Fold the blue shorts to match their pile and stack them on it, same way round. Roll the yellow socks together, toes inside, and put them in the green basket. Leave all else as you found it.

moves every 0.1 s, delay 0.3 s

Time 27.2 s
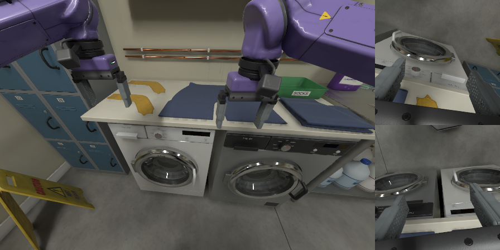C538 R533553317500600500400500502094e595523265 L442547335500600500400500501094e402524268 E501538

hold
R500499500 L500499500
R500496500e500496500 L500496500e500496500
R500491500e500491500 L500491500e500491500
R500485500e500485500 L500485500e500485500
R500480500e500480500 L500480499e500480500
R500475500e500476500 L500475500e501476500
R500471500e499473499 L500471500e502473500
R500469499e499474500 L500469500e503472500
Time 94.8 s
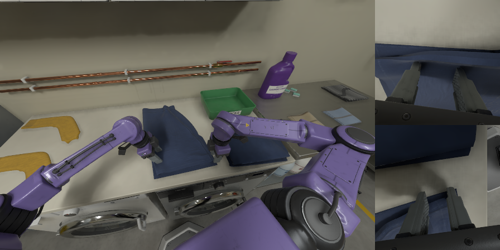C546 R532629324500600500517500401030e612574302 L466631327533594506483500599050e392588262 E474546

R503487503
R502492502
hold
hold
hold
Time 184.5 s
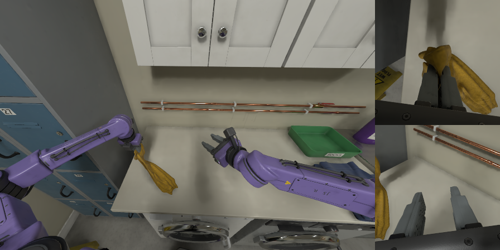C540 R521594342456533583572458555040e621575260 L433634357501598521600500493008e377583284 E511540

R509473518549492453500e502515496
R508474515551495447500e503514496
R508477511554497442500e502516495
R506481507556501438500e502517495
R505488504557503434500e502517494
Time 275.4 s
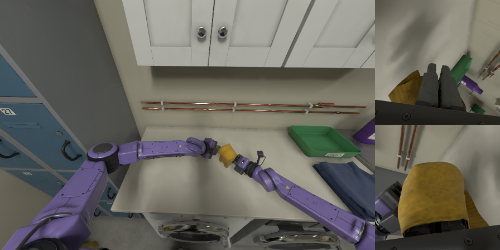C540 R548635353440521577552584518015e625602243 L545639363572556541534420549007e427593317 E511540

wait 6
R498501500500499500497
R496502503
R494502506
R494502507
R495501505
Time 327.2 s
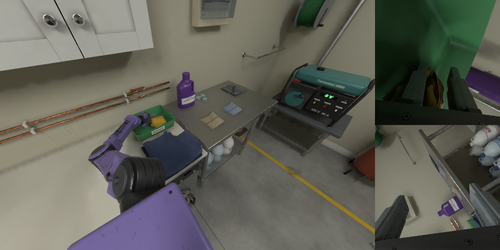C543 R621629254513521597465593485094e588581130 L434659444546546576517411543033e417610322 E557543

hold
hold
L500500500
hold
hold
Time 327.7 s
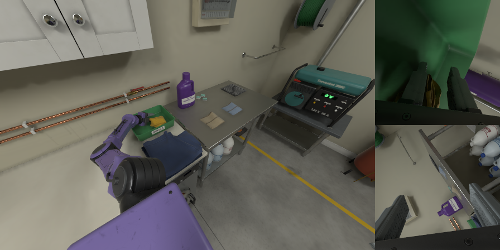C543 R621629254513521597465593485094e588581130 L431658444546546576517411543033e418610323 E557543

L498500500500498500500
L495500500500496500500
L492500500500494500500
L490499500500492500500
L489499501500491500500
L488499501500490500500
L488499500500490500500
L488499500500490500500
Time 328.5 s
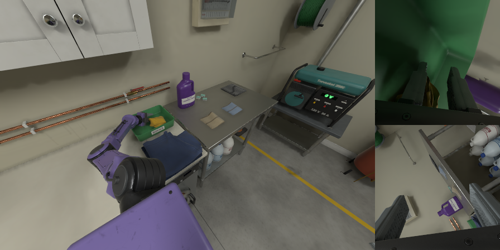C543 R621629254513521597465593485094e588581130 L428658445539546580513411544033e416609321 E557543

L490499500501492500500
L493499500501494500500
hold
L498500499500498500500
hold
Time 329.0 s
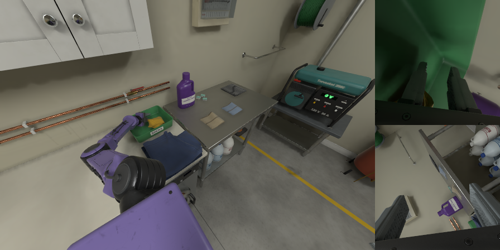C543 R621629254513521597465593485094e588581130 L424658445528545585508411545033e413606319 E557543

L500500500
hold
hold
hold
L501492499
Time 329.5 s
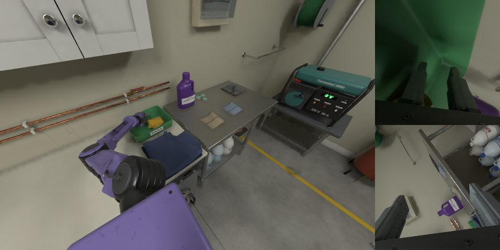C543 R621629254513521597465593485094e588581130 L423658445526545585506411545033e412605319 E557543

L501484499
L502477499
L503476498
L503476498
L503478499
L502485500
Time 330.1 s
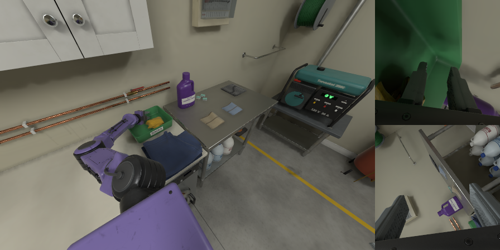C543 R621629254513521597465593485094e588581130 L423651444526545585506411545033e409599318 E557543

hold
hold
hold
hold
hold
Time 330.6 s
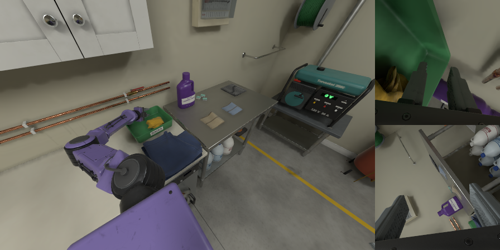C543 R621629254513521597465593485094e588581130 L424645444526545585506411545033e407593318 E557543

hold
L498497495498501501540
L497493490496502502540
L494488483494504504540
L492484478493505504521
L491483475492506505500
L491484474491506505500
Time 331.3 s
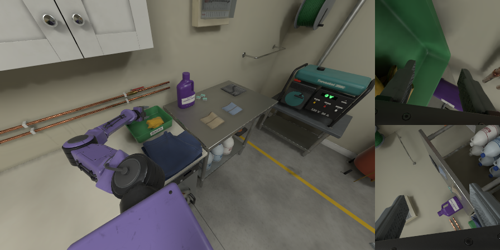C543 R621629254513521597465593485094e588581130 L424644443526547584508412547073e406590317 E557543

L490488472491506506500
L489491470491506505500
L489492469491506505500
L489493469491506505500
L491494474493505504500
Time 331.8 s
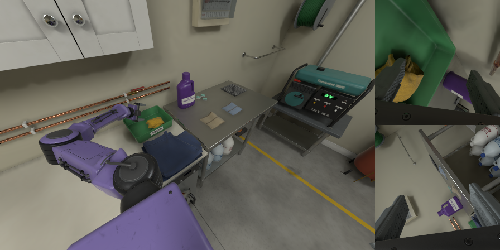C543 R621629254513521597465593485094e588581130 L419637431529560574520420557094e401576309 E557543

L493496480494504503500
L496498489
hold
hold
hold
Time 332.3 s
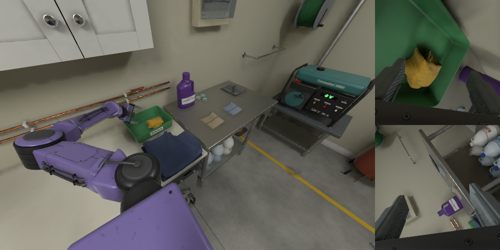C543 R621629255513521597465593485094e588581130 L415635420529569566529428563094e400571304 E557543

hold
L502503501500502501500
L505508504499505503500
L508514507498508505500
L510518509497509506500
L510520510497510507500
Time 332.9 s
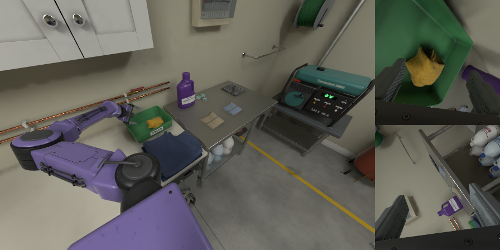C543 R621629255513521597465593485094e588581130 L415635419530571563532430564094e400571304 E557543

L511520510497510508500
L511520509497511508500
L511520509497511508500
L511521508497510507500
L511522507496510506500
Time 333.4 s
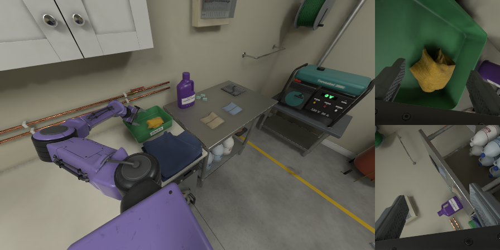C543 R621629254513521597465593485094e588581130 L420644423531577555549437560094e403575313 E557543

L511522505496509506500
L511522505495509506500
L513519505495508506500
L515515506495507505500
L517510508496505505500
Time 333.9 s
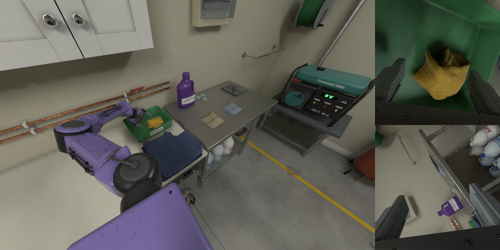C543 R621629254513521597465593485094e588581130 L425654426531583546564446555094e408578322 E557543

L520506509497504505500
L521503510497503505500
L522502511497503505500
L520503511495502507500
L519505510494501509500
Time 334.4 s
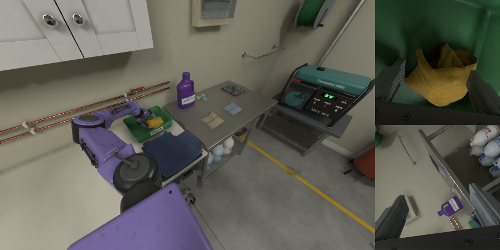C543 R621629254513521597465593485094e588581130 L432658429529588538572454553094e413578329 E557543

L516505509494500508500
L512504506495500507500
L507502504
hold
L500500500
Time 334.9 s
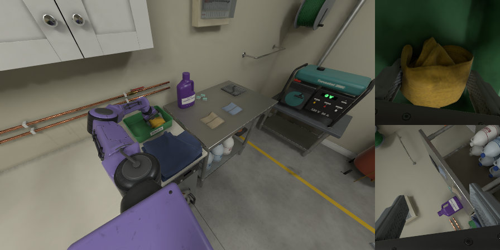C543 R621629254513521597465593485094e588581130 L440660433519594530577467554094e422577339 E557543

hold
hold
hold
hold
hold
hold
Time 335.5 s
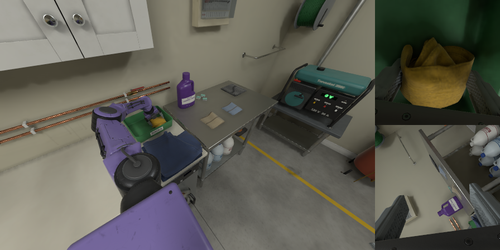C543 R621629254513521597465593485094e588581130 L441660434517594529578469555094e423578340 E557543

L501502501498500503500
L502503501495500507500
L504505502493500510500
L503505502493500510500
L504506502493500510500
L503505501493500509500
L502503500495500507500
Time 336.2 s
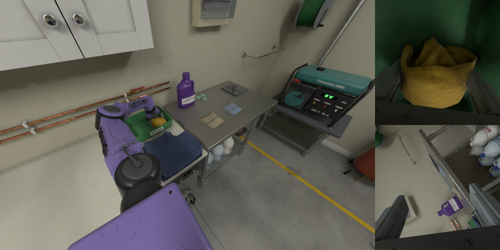C543 R621629254513521597465593485094e588581130 L442662434509597523580479556094e428578344 E557543

hold
L500501500
hold
hold
hold
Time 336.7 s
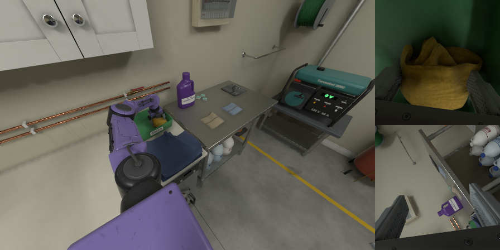C543 R621629254513521597465593485094e588581130 L443663435499599516582491557094e433579348 E557543

hold
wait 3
L499499500500500500490
L499497500500500500490
L498496499500500500490
L498496499500500500490
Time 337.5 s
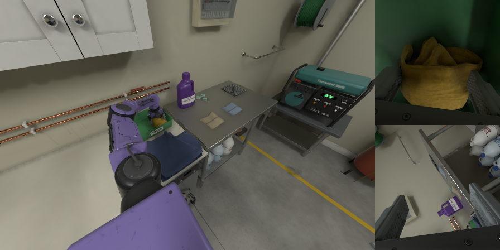C543 R621629254513521597465593485094e588581130 L443663435499599516582491557084e434579348 E557543

L498496499500500500490
L499495499500500500490
L499497499500500500490
L500498499500500500490
L500500500500500500490
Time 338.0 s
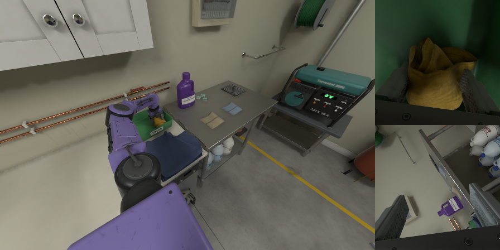C543 R621629254513521597465593485094e588581130 L442661434500599517582491557064e432579347 E557543

L500500500500500500490
hold
L500500500500500500497
hold
hold
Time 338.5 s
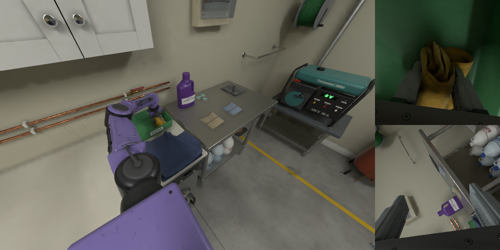C543 R621629254513521597465593485094e588581130 L442661434500599517582491557044e432579346 E557543

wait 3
L500499500501500498503
L501498501503500496500
L501496501506500492500
L501495501508500489497
L500494501509500487500
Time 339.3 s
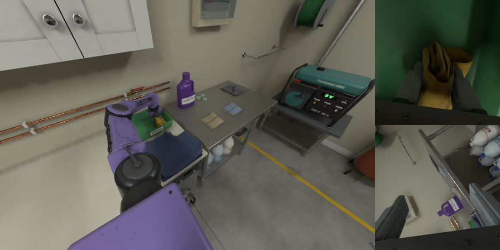C543 R621629254513521597465593485094e588581130 L442660434502598518581488557045e431578346 E557543

L501494502510500486500
L502493502510500486500
L502493502510500487500
L500494501509500487500
L499496501509500487503
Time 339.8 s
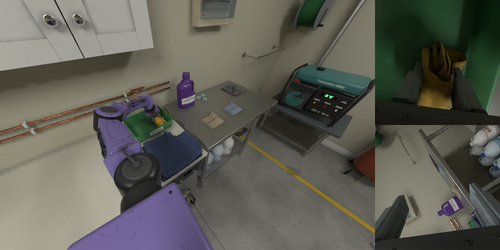C543 R621629254513521597465593485094e588581130 L443658435520593531577466554042e423578340 E557543

L497497500509500486500
L496498499510500486497
L494499498509500487500
L494500498508500488500
L492503497505500492500
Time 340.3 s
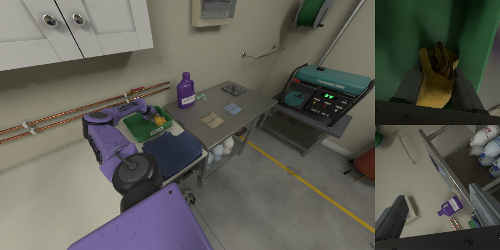C543 R621629254513521597465593485094e588581130 L442656435538582543568444548043e416581333 E557543

L490505495503500496500
L489507493
L489507493
L490505494500500500503
L492504496
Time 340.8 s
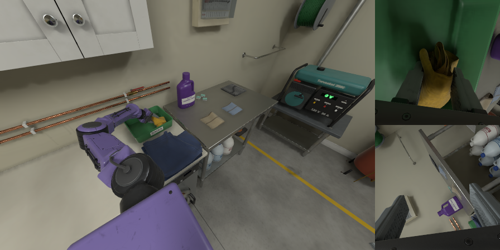C543 R621629254513521597465593485094e588581130 L438658434546573550561433543042e413586328 E557543

hold
L498501499500500500497
hold
hold
hold
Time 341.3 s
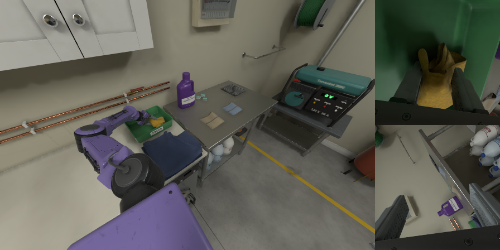C543 R621629254513521597465593485094e588581130 L435659432547573550561433543043e412588327 E557543

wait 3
L500500500500500500503
hold
hold
L501500501498500502511
L503500502497500505500
L506501503495500508500
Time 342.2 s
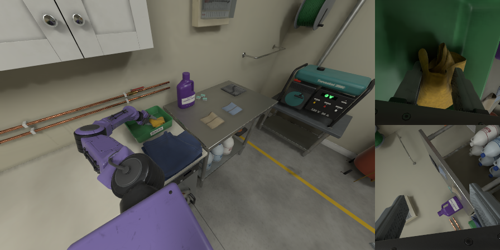C543 R621629254513521597465593485094e588581130 L435659432547573550561433543045e412588327 E557543

L508501504493500510500
L508501505492500511500
L508501505492500511500
L508501505492500511500
L508501504492500511500
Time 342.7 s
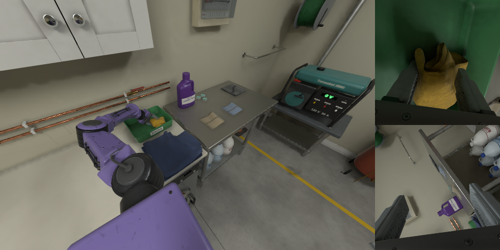C543 R621629254513521597465593485094e588581130 L437659433540579546566440546056e414584330 E557543

L507500504493500510500
L505501503495500508500
hold
hold
hold
